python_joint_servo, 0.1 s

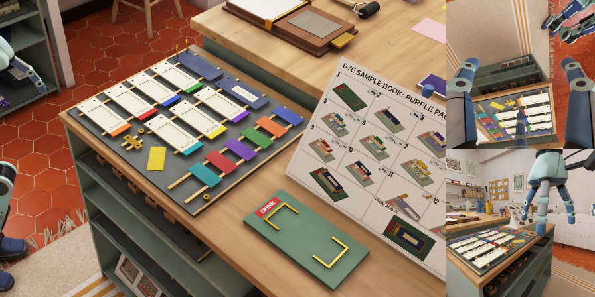R joints 35 17 116 5 42 -128, 347 -241 205, 0 0 -100, 0 100 0, 142, tips 0 -82 147, 71 41 147, -71 41 147. Torso joints 303. Base. Camera 781 -1075 880, 3 72 -70, 100 -1 3
arm.servo_j([0.604, 0.294, 2.022, 0.086, 0.742, -2.236])
arm.gripper.move(0.142)
arm.move_thumb(0.000, -0.082, 0.147)
arm.move_index(0.071, 0.041, 0.147)
arm.move_middle(-0.071, 0.041, 0.147)
torso.move(0.303)
base.move(0.000, 0.000, 0.000)

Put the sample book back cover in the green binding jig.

arm.servo_j([0.604, 0.293, 2.022, 0.088, 0.742, -2.238])
base.move(0.012, -0.034, 0.069)
